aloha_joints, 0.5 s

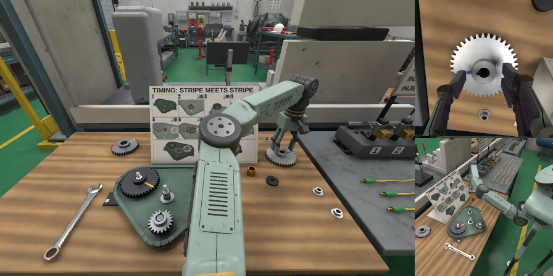R joints -17 106 92 60 75 96 115, 851 -154 53, 0 0 -100, -37 93 0, 58. Torso joints 586. Base. Camera 242 19 483, 80 18 -57, 22 -98 0
[-0.294, 1.846, 1.605, 1.044, 1.317, 1.678, 1.999, 0.48, 0.586, 0.000, 0.000, 0.000]

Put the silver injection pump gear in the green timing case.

[-0.307, 1.825, 1.614, 1.078, 1.328, 1.651, 1.984, 0.27, 0.586, 0.000, 0.000, 0.000]
